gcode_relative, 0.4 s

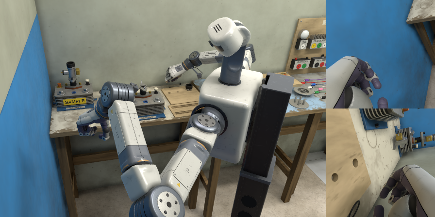R 524 -595 51, 52 -23 -82, 49 87 7, 5, tips 18 33 106, 18 61 108, 6 44 74, -10 40 66, -22 39 60. L 375 353 293, 0 0 -100, -100 9 0, 7, tips 18 -31 107, 18 -63 108, 6 -43 74, -10 -40 66, -21 -39 60. Base. Camera -124 975 879, 34 -78 -52, -91 -42 3

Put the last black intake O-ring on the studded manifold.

T1 G91 G1 X-3.2 Y-1.4 Z1.7 A8.1 B3.0 C-10.7 S4.6
